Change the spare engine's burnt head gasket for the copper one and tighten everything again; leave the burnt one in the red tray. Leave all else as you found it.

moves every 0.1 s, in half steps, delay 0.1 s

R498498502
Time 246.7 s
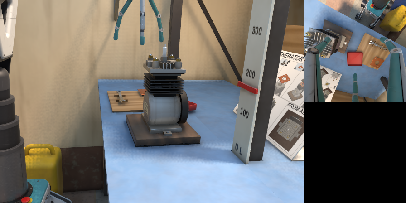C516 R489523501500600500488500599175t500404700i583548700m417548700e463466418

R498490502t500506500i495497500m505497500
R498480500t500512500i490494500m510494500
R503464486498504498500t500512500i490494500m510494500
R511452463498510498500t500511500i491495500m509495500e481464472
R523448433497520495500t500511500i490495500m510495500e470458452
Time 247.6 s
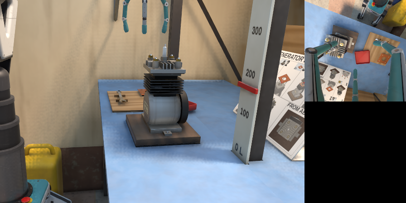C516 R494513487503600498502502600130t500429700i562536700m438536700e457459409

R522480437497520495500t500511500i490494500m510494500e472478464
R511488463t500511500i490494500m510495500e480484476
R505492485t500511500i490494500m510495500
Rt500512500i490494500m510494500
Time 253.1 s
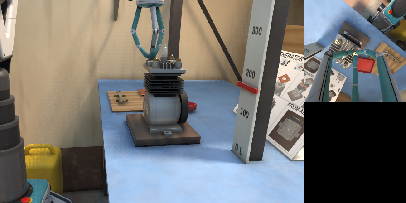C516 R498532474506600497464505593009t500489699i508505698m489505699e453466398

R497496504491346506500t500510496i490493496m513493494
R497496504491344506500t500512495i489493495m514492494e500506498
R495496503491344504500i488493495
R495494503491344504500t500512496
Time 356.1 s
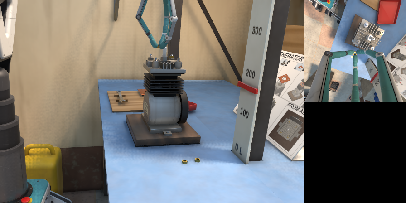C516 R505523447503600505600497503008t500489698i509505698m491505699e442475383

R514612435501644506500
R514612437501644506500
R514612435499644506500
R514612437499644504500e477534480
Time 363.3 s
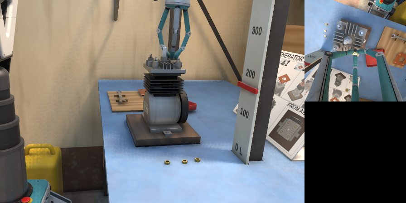C516 R516532478496600494502506600010t500488699i510505699m490506700e461466414

Ri485493494
Rt500508497i488494495m512492495
Ri487494495m513491495
Rt500510497i485493494m515490494
hold
R498498502500474502500
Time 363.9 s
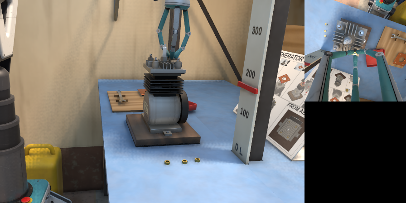C516 R516532478496600494502506600008t500489698i509505699m491506699e461466414

R498498502503428505500
R498498502505384507500
R498498502507360507500
R498498502506350509500
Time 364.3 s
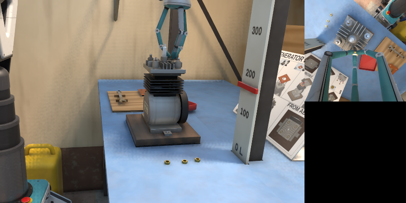C516 R516532478496600494462504592008t500489698i507507699m489503699e461467414

R498498502504346509500i489489494m518496493
R498498502504344509500
R497498504507344507500i490488495m519497494e502504500
R498496502506344509500
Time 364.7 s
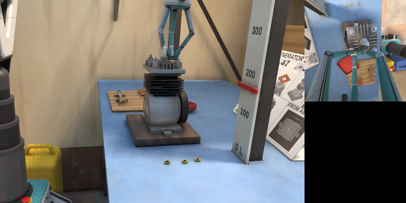C516 R516532478496600494405498532008t500489698i508506699m490503699e462468414

R496496501506344509500
R496496501506344509500i487490494m516494494
R496498501506346509500
R498498502506346509500
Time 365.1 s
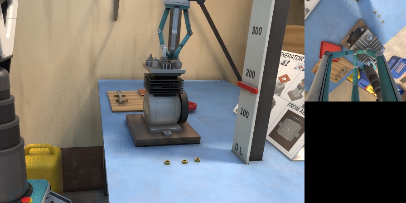C516 R516532478496600494415493448008t500489698i510505699m492505699e462469414

R498498502506344509500
R498498502506344509500
R498498502506344509500i485491493m514493494e500500500
R498498502506344509500
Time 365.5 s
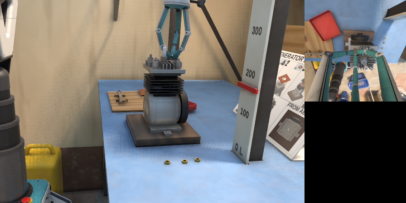C516 R516532478496600494485493401008t500489698i510505699m492505699e462470414

R497496504506344509500
R497498504506346509500
R497498504506346509500
R496498501506344509500
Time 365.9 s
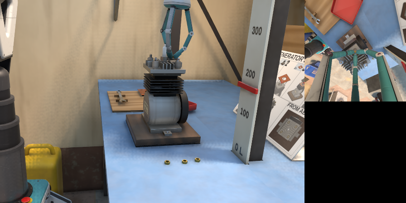C516 R516532478496600494566498425008t500489698i509505699m491505699e462470415

R496496501506344509500
R496496501506344509500
R496498501506344509500
R496498501504370509500t500504498i493495497m508496497
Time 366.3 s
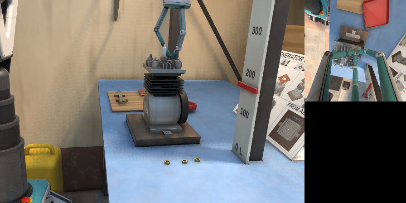C516 R516531478496600494600504503008t500490698i509506699m491505699e462471414

R496498501503418507500t500501500i500500501m501500500
R497498504502460502500t500499500i501500500m499500500
Rt500498500i502500500m499501500
R498498502500496500500t500497500i502500499m499501499
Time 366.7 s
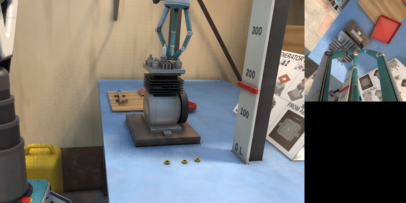C516 R516532478496600494588506547011t500489698i510507699m489506700e462472414

R498496502
Rt500499500
Rt500501500
R498494502498526498500t500500501i501501500m498501500
R498492502497572495500t500499501
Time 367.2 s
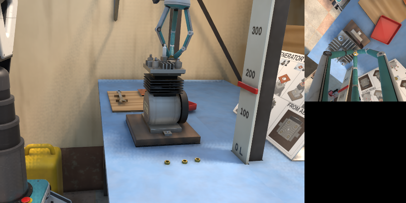C516 R516531478496600494588507548014t500487698i512507699m488507699e462472414

R498490502495616493500t500498501i502501501e498488500
R497492504494642491500e498490500
R497494504494652491500t500499500
R498498502494654491500t500499500
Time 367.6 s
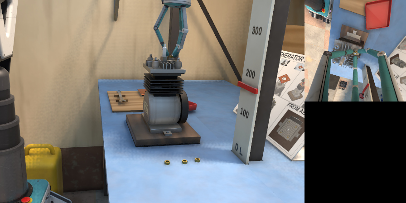C516 R516530478496600494599504488018t500485700i514508700m486508699e462470415

R498496502494654491500
R498496502494654491500
R498496502494656491500
R498498502494656491500
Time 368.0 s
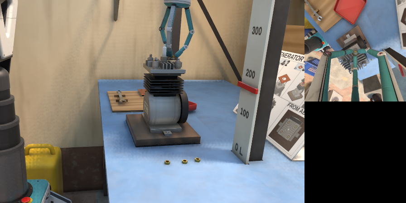C516 R516530478496600494546497411018t500484700i514508700m488508699e462470415

R496498501494656491500m498500501e498494498
R496498501494656491500m499500501
R498498502492656490500
R498498502492656490500
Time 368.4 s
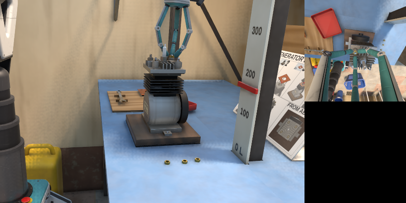C516 R516530478496600494472493404019t500484700i514508700m486508700e462469414

R498498502494654491500
R498498502494654491500
R498498502494654491500
R498498502494656491500e498490500
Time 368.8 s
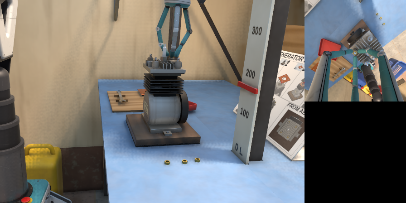C516 R516530478496600494409494460019t500484700i514508700m486508700e462469414

R497498504492656490500
R498496502492656490500
R496498501494656491500
R498498502494656491500
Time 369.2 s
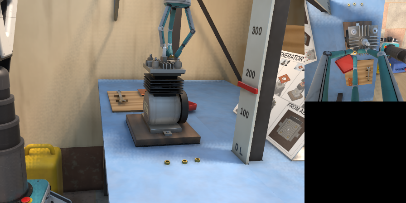C516 R516530478496600494411499545019t500484700i514508700m486508700e462467415

R498500502494656491500t500505500i495497500m505497500
R498502502494654491500
R498504502493628493500t500505500m505497500
R498504502497582495500t500503499i496498498m505497498
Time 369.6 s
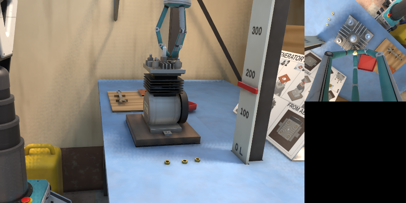C516 R516531478496600494476505597012t500488700i510506700m489506700e461466414

R498502502498540498500t500507497i491495496m510494495
Rt500511495i485492493m515491493
hold
hold
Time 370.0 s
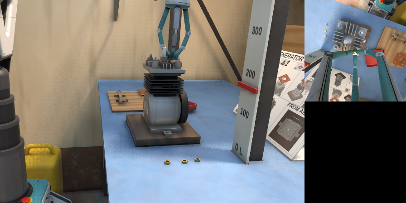C516 R516531478496600494502506600008t500489699i509505699m491505699e461466414

R496498501502452502500
R496498501503404505500
R498498502505366507500e500506498
R498498502506350509500
